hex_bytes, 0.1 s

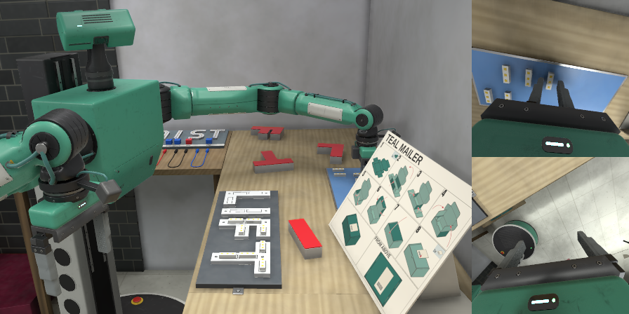R -260 384 603, 0 100 0, -36 0 -93, 110. L 392 575 1338, 0 100 0, -9 0 -100, 28. Base. Camera 606, -1 34 94, 100 4 0

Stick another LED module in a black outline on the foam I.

8008008008008008000008027FB82F800800800BDC800800800
